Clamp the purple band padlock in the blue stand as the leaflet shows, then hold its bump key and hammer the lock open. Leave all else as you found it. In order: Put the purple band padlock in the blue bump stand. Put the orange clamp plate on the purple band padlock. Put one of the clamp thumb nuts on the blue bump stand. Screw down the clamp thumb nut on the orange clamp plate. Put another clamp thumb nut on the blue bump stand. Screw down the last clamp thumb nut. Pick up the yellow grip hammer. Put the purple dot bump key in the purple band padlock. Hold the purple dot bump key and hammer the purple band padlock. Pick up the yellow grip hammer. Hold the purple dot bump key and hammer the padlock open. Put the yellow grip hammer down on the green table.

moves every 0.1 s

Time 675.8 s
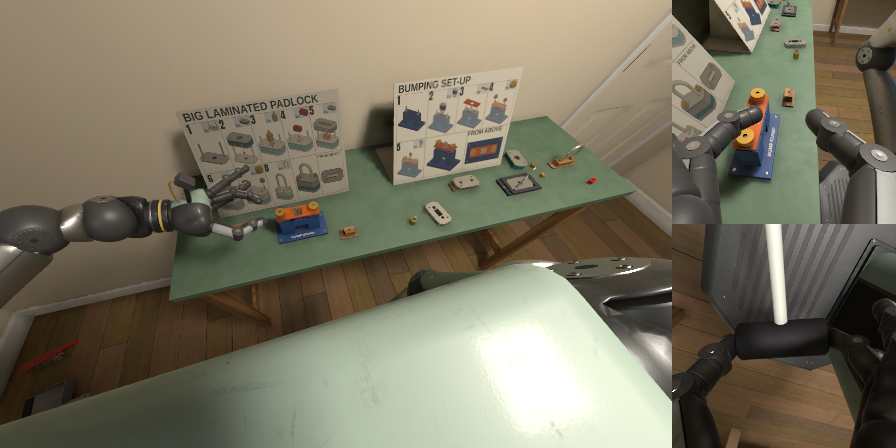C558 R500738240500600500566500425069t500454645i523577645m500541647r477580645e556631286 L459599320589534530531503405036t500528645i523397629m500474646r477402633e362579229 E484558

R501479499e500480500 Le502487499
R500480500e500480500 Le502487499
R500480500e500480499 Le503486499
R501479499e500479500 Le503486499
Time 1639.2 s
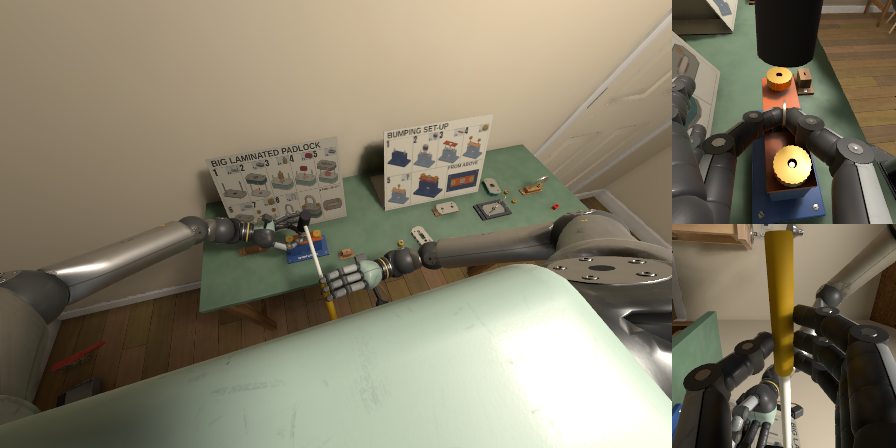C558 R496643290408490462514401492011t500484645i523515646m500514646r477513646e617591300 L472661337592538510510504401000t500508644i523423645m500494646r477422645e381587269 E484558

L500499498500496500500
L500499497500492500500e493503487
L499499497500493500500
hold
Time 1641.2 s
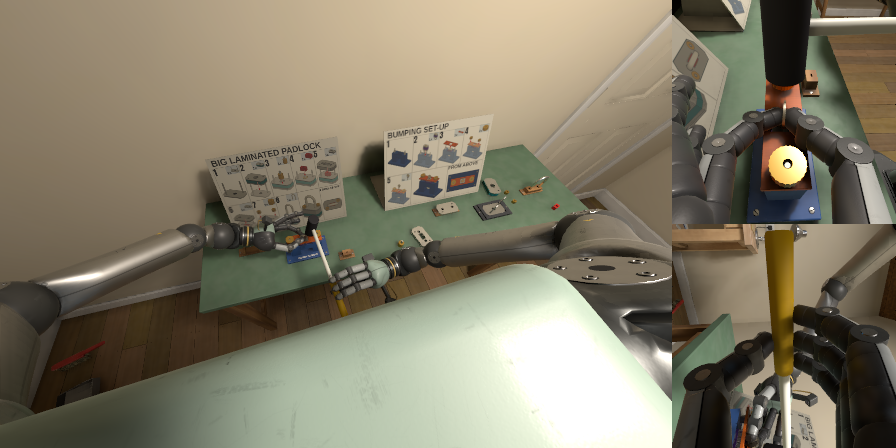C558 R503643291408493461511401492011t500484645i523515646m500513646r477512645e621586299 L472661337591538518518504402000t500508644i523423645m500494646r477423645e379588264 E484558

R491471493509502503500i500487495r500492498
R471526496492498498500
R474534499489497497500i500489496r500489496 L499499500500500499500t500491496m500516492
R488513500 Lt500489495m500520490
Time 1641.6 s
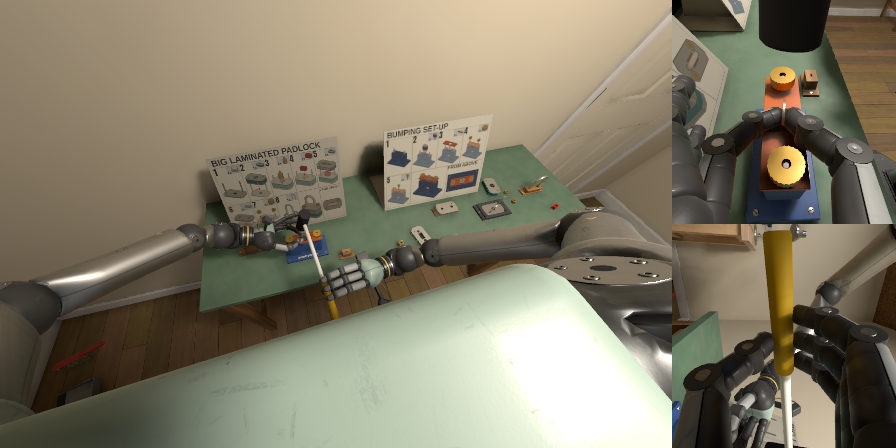C558 R496643290408492461512401492011t500484645i523514646m500513646r477513646e618590300 L472661337591537518518504402000t500508644i523423645m500493646r477423645e379588265 E484558

R499501498 Lt500492496m500514493r500500501
L500499498t500489494m500517491
R502496497502501500500 Lt500491496i500501500m500514493r500501501
R503479495507502501500 Lr500501500
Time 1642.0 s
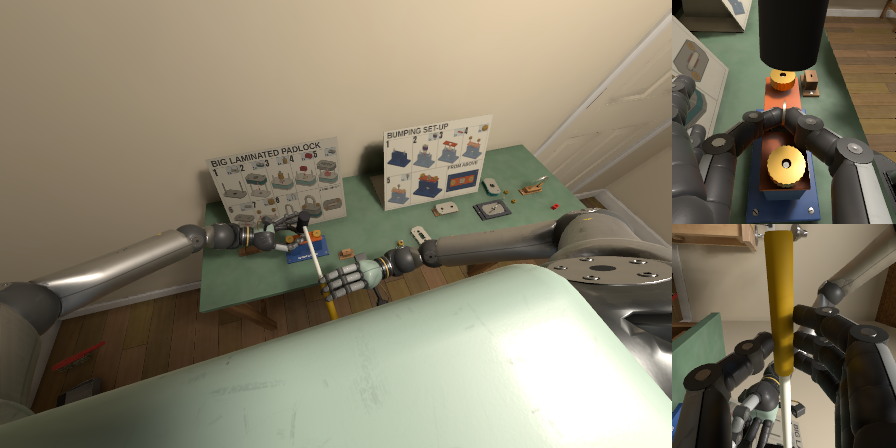C558 R496643290408493461511401492011t500484645i523515646m500513646r477513646e618590300 L472661337591537518518504402000t500508644i523423645m500494646r477422646e379588265 E484558

R502462492513503502500
R486454489516503503500i500487495r500491497 Li500499500
R470456488515503504500
R477481493507501503500
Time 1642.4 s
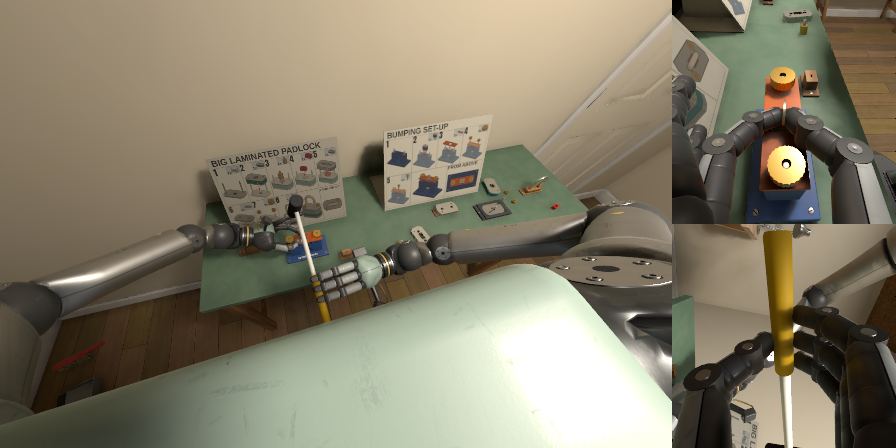C558 R490626286407497465514405471011t500484645i523514646m500513646r477513646e623583299 L472661337591537518518504402000t500508644i523423645m500493646r477423645e379588265 E484558

R494511499497499499500e492508506
R514549507485497495500e489515504
R526576513476496492500e482526502
R531587515472495491500
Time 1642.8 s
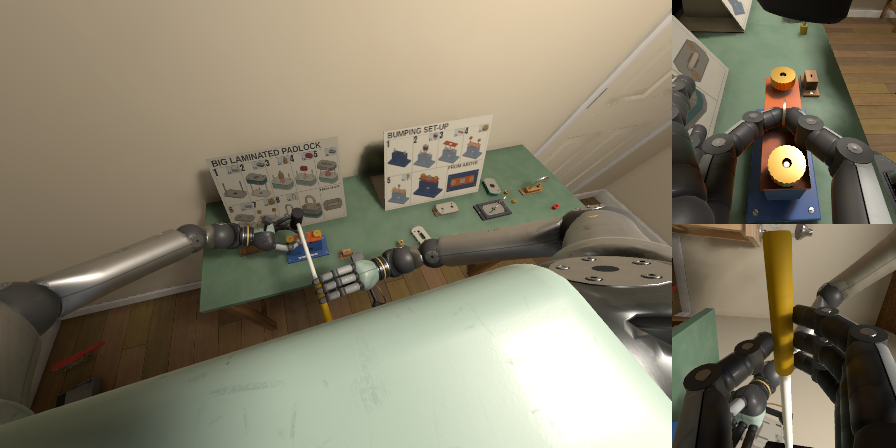C558 R494644289408495462509401491011t500484645i523514646m500513646r477513647e618590301 L472661337591537518518504402000t500508644i523422645m500494646r477423645e379588265 E484558

R527547510485497495500
R519474501508502502500i500491497r500487495 Lt500490495m500515492
R516423494524505507500i500494498r500483493 Lt500491496m500514494
R506431492522504507500i500489496r500489495
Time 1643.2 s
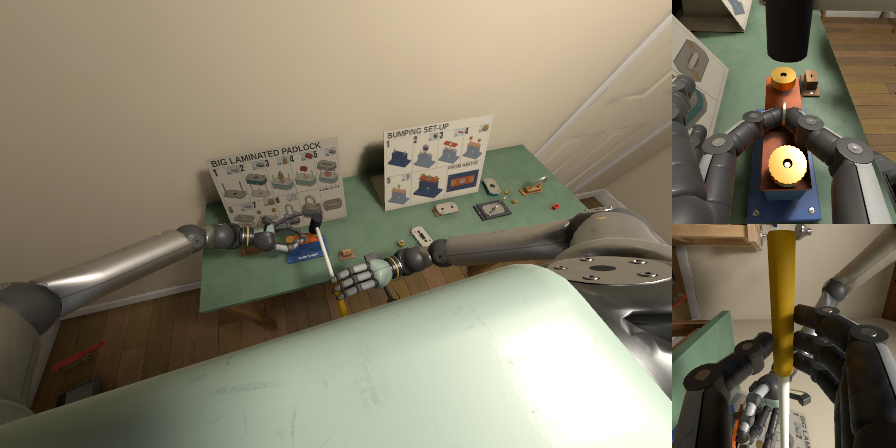C558 R504641291407495463510401488011t500484645i523515647m500514646r477512646e624583297 L472661337591537518518504402000t500508644i523422645m500494646r477423645e379588264 E484558

R483490495503500501500i500487495r500492497
R468534499489498497500 Lm500514493
R477529500491498497500r500490496 Lt500490495m500518490r500499500
Re492505506 Lt500492496m500515492
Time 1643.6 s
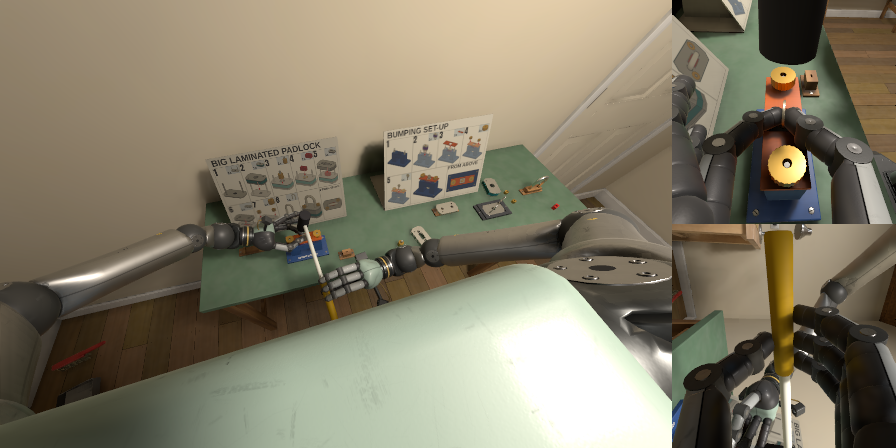C558 R496643290408495462509401491011t500484645i523514646m500514646r477513646e619589299 L472661337591537518518504402000t500508644i523422645m500494646r477423645e379588264 E484558

Lt500489495m500517492
R501499498 Lt500487493m500520489
Lt500491495m500514493r500501500
Lt500492496
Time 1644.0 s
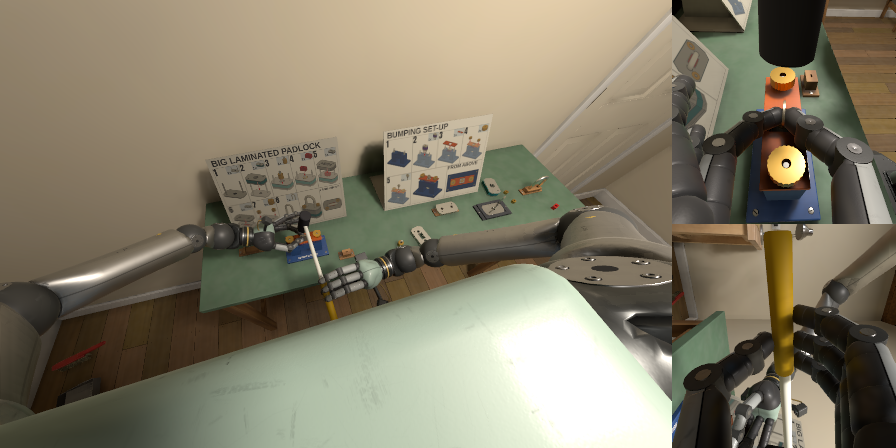C558 R496644290408496462508401491011t500484645i523514646m500514646r477513646e618588301 L472661337591537518518504402000t500508644i523422645m500493646r477422645e379588265 E484558

R499499499
R499499499
hold
R500500499
hold
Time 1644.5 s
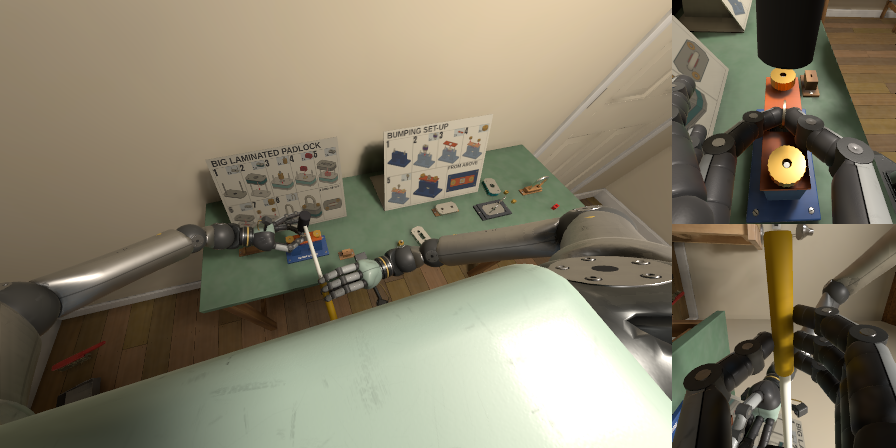C558 R495644290408496462508401491011t500484645i523514646m500514646r477513646e618589301 L472661337591537518518504402000t500508644i523422645m500494646r477423645e379588265 E484558

hold
R503479495507501502500
R502459492513502504500
R484452489516502504500
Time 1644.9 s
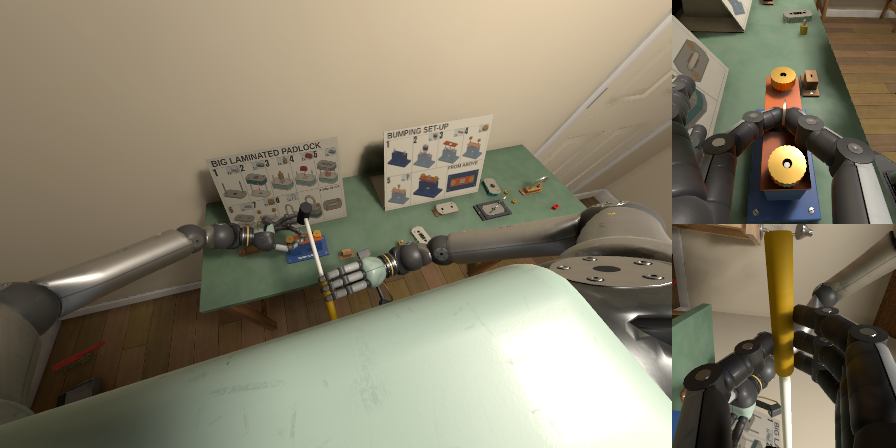C558 R495633288407497463511403479011t500484645i523515647m500514646r477513646e622583299 L472661337591537518518504402000t500508644i523422645m500494646r477423645e379588265 E484558

R467456488515502505500
R475481493507501503500
R493511499497499499500
R514549507485497495500
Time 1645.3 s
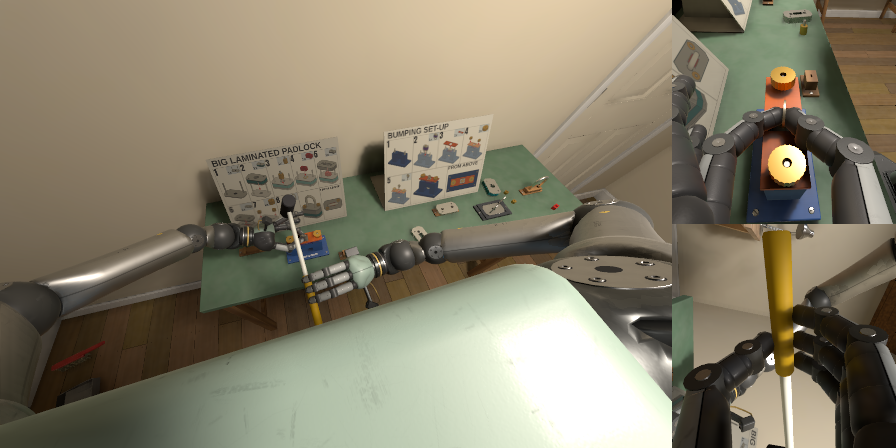C558 R488630287407498463512404475011t500484645i523514646m500514646r477513646e621585301 L472661337591537518518504402000t500508644i523422645m500494646r477423645e379588265 E484558

R527576513476496492500e483525502 Lt500489495m500517491
R533589516471495490500e475532503 Lt500491496m500514493
R528546511485497495500
R521474501508502502500i500491496m500487495r500487495 Lt500490495m500516492
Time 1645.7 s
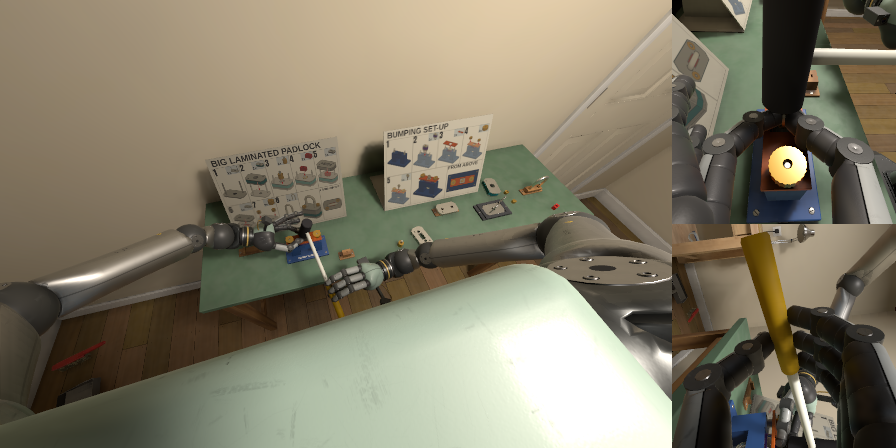C558 R500654292409495460504400502012t500484645i523512645m500514646r477516647e614594301 L472661337591537518518504402000t500508644i523422645m500494646r477423645e379588264 E484558

R518424494524505507500i500494497r500483493
R507431492522504507500i500489496r500489496 Lt500489495m500517492
R483492494502500501500i500487495r500492497 Lt500491496m500514493
R468533499489498497500
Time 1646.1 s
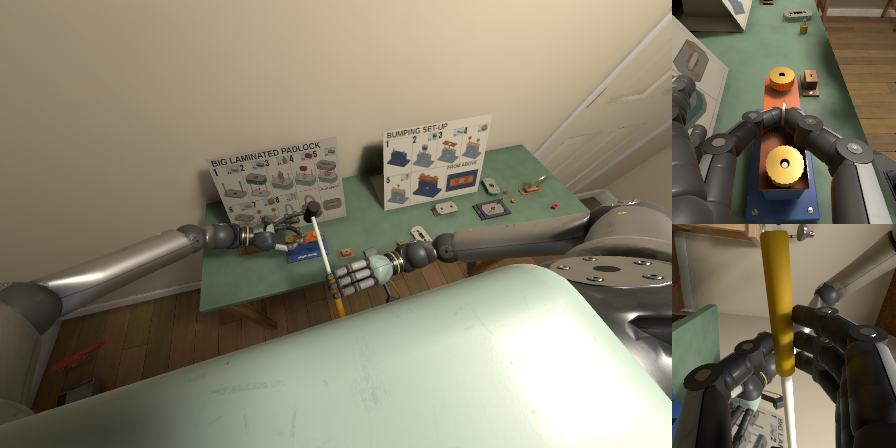C558 R499639291408497462509401486011t500484645i523514646m500514646r477513646e624581299 L472661338591537518518504402000t500507644i523422645m500493646r477423645e378588266 E484558

R477528500491498498500r500489496 Lt500490495m500518491
Lt500492496m500515493
Lt500489495m500517491
Lt500487493m500520489
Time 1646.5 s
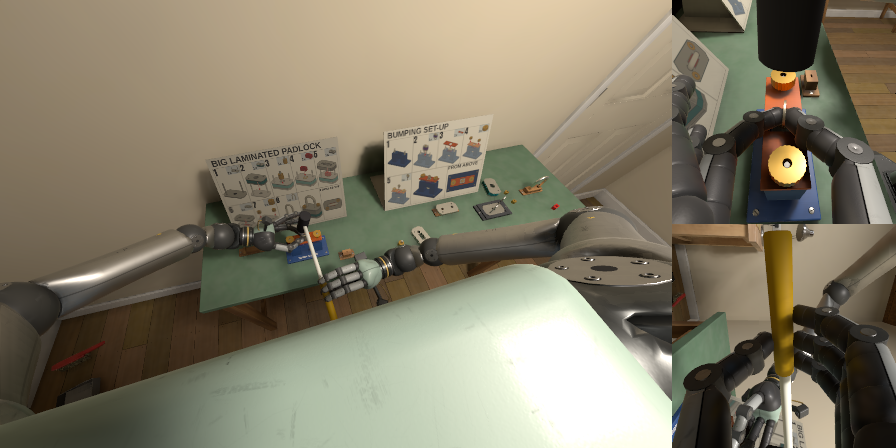C558 R495644290408496461508401492011t500484645i523514646m500514646r477513646e618589301 L472661337591537518518504402000t500508644i523422645m500494646r477423645e379588265 E484558

R500499499 Lt500491496m500514493
R499498500
R502483497506501500500
R504464494513502501500
